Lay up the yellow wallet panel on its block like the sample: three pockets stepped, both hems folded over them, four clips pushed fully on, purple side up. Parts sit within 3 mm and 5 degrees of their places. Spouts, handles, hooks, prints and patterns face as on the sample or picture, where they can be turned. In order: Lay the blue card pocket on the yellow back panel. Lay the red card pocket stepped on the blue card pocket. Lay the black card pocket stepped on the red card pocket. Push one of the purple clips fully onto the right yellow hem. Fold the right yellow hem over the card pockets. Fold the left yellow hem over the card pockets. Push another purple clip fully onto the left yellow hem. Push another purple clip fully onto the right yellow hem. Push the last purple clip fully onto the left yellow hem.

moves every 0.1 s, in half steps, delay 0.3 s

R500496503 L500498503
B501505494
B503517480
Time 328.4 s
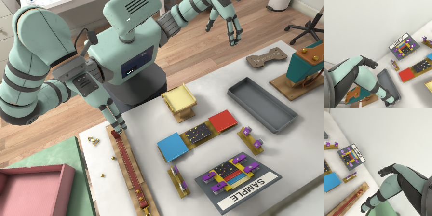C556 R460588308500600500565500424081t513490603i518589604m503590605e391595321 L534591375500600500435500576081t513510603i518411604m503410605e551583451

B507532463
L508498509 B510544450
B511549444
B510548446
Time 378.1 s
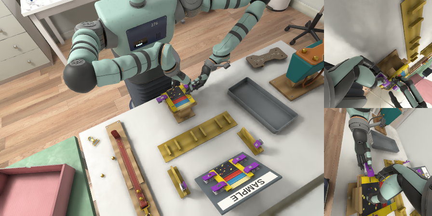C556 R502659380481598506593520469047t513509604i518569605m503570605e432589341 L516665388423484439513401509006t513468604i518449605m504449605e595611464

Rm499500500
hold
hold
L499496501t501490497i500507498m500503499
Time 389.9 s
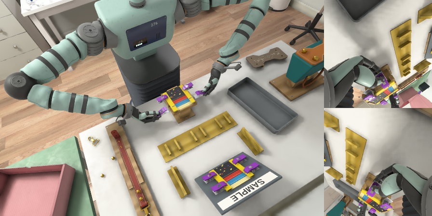C556 R478665353599493514507600502006t513532603i518550605m504552604e371605350 L528665378431494428505400503006t513466603i518448604m504447604e594602460

R518496513 L479496493
R516496510 L483494494500500497500
R511494509 L487494496
R506496506 L490496499500500500500
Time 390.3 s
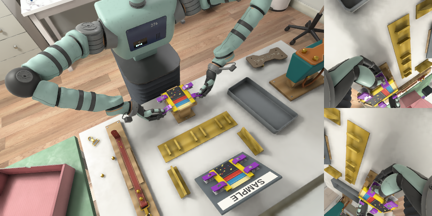C556 R483664355599496515504600501006t513532603i518550605m504552604e384595345 L523664375431499427500400501006t513466603i518448604m504447604e589589445

hold
R500496503 L499496501
hold
hold
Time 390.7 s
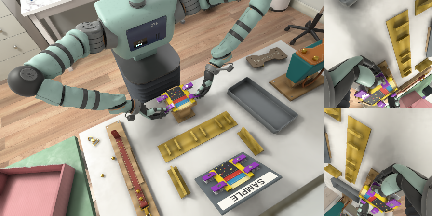C556 R485664356599496514504600501006t513532603i518550605m504552604e389592343 L521664374432500427499400501006t513466603i518448604m504447604e587587440

Rt503514495i499490497m500495499 Lt501488495i499509497m500505498
R500496503t501505498i500497499m500498499 L499496501t500496498i500503499m500502499
Rt500499500i500501500m500501500 Lt500501500i500499500m500499500
Rt500499500m500502500 Lt500501500m500498500
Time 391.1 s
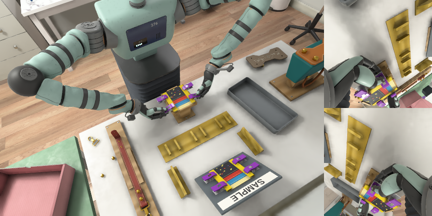C556 R485664356599496514504600501006t513532603i518550605m503552605e389592343 L521664374432500427499400501006t513467603i518448604m504447604e587587440

R500496503t500499500i500501500m500502500 L500496503t501500500i500499500m500498500
Rt500501499i500500499m500501499 Lt500499499i500499499m500498499
R500496503t500495499i500504499m500505499 L499496501t500505500i500495500m500495500
R499496501t500487500i500512500m500513500 Lt500515500i500487500m500489500
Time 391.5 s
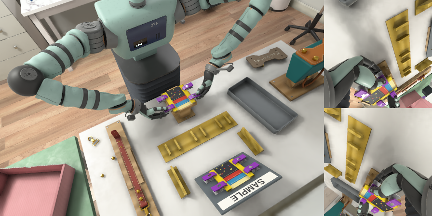C556 R485664356599496514504600501014t513528604i518554605m503554605e389592343 L521664374432500427499400501013t513471604i518445605m504445605e587587440

R494496500t500478500i500519500m500517501 L503496506t500524499i500481500m500484501
R489496497t500479501i500520501m500518501 L508496509t500523500i500481501m500482501
R482494496t500481500i500518500m500517500 L516494510501502499500t499519500i500483500m500482500
R477488494500496503500i500510500m500510500 L521490513503504497500i500491500m499489500
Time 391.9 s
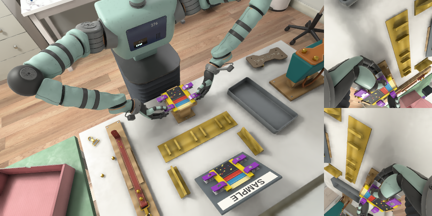C556 R485664356599496514504600501035t513517604i518564605m503565605e388592344 L521663375432500427499400501036t513483604i518434605m504435605e587587441

R473478490499488507500 L525478517503510494500i500497500m499496500
R469468486496482513500t500497500 L527466518506518492500
R469458489494478517500 L523458517510524487500
R476450496494472517500 L520452514513528484500
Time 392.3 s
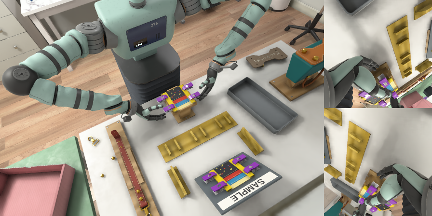C556 R480661354598499519501600501069t513499604i518581605m503580605e377596348 L526661377429502430497400499070t512501604i518418605m503419605e589587450

R483452497494472517500 L516452513511528486500
R486456497496474516500 L513456513510526487500
R487464499496478513500 L510464510509520489500
R489472500497484508500 L506472509506516492500
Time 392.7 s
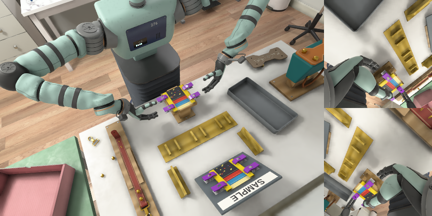C556 R475654352593511534490599496070t512498604i518581605m503580605e371595352 L530653380419514443487401493070t512502604i518419606m503420605e590585459

R492478500499488507500 L503478506504512493500
R494482500497492506500 L504482504503510494500
L501490504
R499496501500498500500
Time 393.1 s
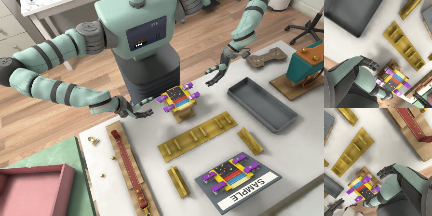C556 R472647352586521547481598491070t512498604i518581605m503580605e371591353 L532646383413524457478403490070t512502604i518419606m503420605e589582462

hold
hold
hold
hold
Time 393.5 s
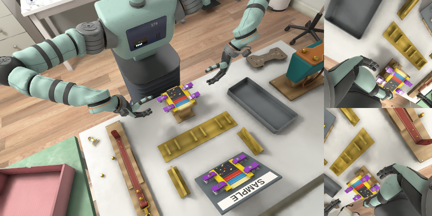C556 R472646352584522549481598490070t512498604i518581605m503580605e371590353 L532646383412526459477403490070t512502604i518419606m503420605e589582463

hold
hold
hold
hold
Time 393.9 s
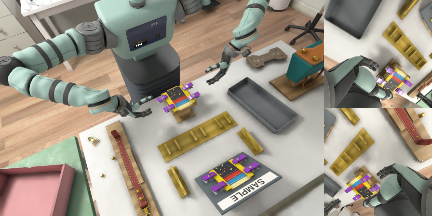C556 R472646352584522549481598490070t512498604i518581605m503580605e371590353 L532646383412526459477403490070t512502604i518419606m503420605e589582463

hold
hold
hold
hold
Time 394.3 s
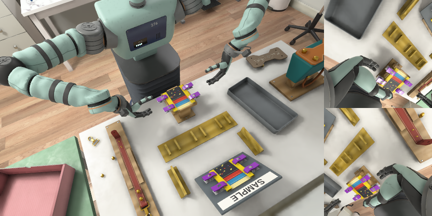C556 R472646352584522549481598490070t512498604i518581605m503580605e371590353 L532646383412526459477403490070t512502604i518419606m503420605e589582463

done
